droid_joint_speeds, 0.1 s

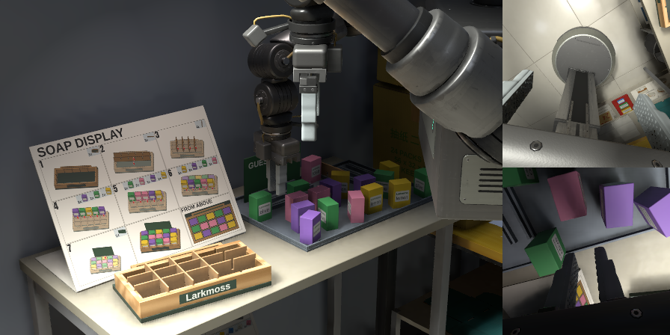R joints 82 67 -106 109 -69 -11 90, 410 -456 104, 0 0 -100, -66 75 0, 20. L joints 129 10 -86 131 -70 35 -140, 313 50 428, 0 0 -100, 0 -100 0, 110. Torso joints 872. Base. Camera 259 1253 821, 11 -92 -36, -99 -11 -2

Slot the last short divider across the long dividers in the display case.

[-0.17, 0.54, 0.09, -0.12, 0.14, 0.07, 0.64, 0.82, 0.00, -0.01, 0.00, 0.00, 0.00, -0.01, 0.01, 0.00, 0.002, 0.000, 0.000, 0.00]
